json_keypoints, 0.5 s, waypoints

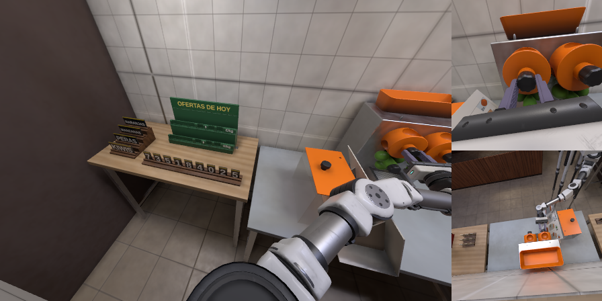R 851 -578 323, 100 -2 -2, -2 -99 13, 35. Base. Camera 252 20 713, 74 19 -65, 24 -97 0
{"arm": {"points": [730.7, -575.5, 324.9, 851.1, -550.6, 319.3, 850.3, -604.7, 326.6]}, "base": [0.0, 0.0, 0.000]}

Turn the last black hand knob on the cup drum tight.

{"arm": {"points": [729.2, -571.8, 324.9, 850.2, -551.5, 350.5, 848.0, -597.0, 293.9]}, "base": [-0.1, 0.0, 0.000]}
